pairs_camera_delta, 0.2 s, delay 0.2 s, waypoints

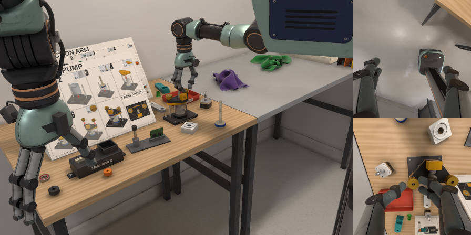R 37 -124 1289, 5 89 45, -78 31 -54, 25, tips 0 -21 146, 12 21 147, -12 21 147. L -190 108 523, 5 89 45, 45 -42 79, 126, tips 0 75 145, 12 -74 147, -12 -74 147. Base. Camera 586, -5 -89 -45

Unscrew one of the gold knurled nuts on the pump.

R: position x=+0 y=+1 z=-1 rotation rx=+1.3 ry=+25.5 rz=+12.6 grip=+1 thumb thumb_x=+0 thumb_y=-1 thumb_z=+0 index index_x=+0 index_y=+0 index_z=+0 middle middle_x=+0 middle_y=+0 middle_z=+0 | L: position x=+0 y=+1 z=-1 rotation rx=+0.0 ry=-0.1 rz=+0.0 | base forward=+0 left=+0 turn_left=+0.0
